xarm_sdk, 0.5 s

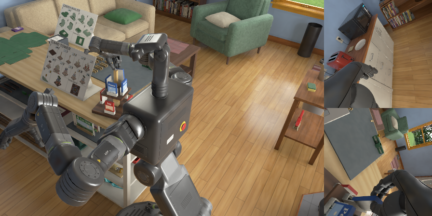R 543 -392 250, -46 -4 -89, 20 -98 -6, 7, tips 15 33 124, 25 55 126, 6 56 125, -10 43 55, -22 42 51. L 277 429 415, 0 0 -100, -86 -51 0, 96, tips 15 12 123, 21 -106 124, 4 -106 125, -13 -107 122, -28 -104 102. Base. Camera -503 835 1183, 40 -69 -60, -84 -54 7
right.set_servo_cartesian([543.3, -391.7, 250.5, -176.1, 27.3, 13.1])
right.set_gripper_position(66)
right.move_thumb(15.1, 33.2, 124.4)
right.move_index(24.9, 55.4, 125.9)
right.move_middle(6.3, 56.0, 125.4)
right.move_ring(-9.9, 42.9, 55.5)
right.move_little(-21.9, 41.7, 51.0)
left.set_servo_cartesian([276.9, 429.3, 415.4, -180.0, -0.1, -59.6])
left.set_gripper_position(850)
left.move_thumb(15.0, 12.0, 123.1)
left.move_index(21.1, -105.7, 124.2)
left.move_middle(4.0, -106.2, 125.3)
left.move_ring(-12.5, -106.9, 121.5)
left.move_little(-28.1, -104.4, 102.2)
base.move(0.0, 0.0, 0.0)

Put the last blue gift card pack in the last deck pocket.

right.set_servo_cartesian([544.9, -390.7, 239.1, -176.3, 27.1, 13.0])
right.set_gripper_position(0)
right.move_thumb(16.3, 45.3, 121.1)
right.move_index(23.0, 48.9, 123.6)
right.move_middle(5.4, 50.2, 122.6)
right.move_ring(-10.0, 43.1, 55.1)
right.move_little(-21.2, 40.8, 51.8)
left.set_servo_cartesian([276.9, 429.0, 415.2, -179.9, -0.1, -59.6])
base.move(0.0, 0.1, 0.0)
